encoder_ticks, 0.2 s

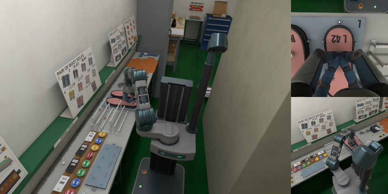R joints 82 68 33 87 0 60 -106, -295 -388 915, 0 0 -100, 73 -69 0, 2, tips 0 -11 158, 11 0 159, 0 10 159, -11 0 158. Torso joints 578. Base. Camera 967 -10 1855, -81 -15 -56, -21 98 5
2978,2821,2427,3034,2043,2733,841,2,0,-11,158,11,0,159,0,10,159,-11,0,158,578,0,0,2048

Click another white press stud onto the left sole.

2963,2836,2375,3052,2045,2765,839,45,0,-32,157,35,0,158,0,35,158,-35,0,157,578,0,0,2048
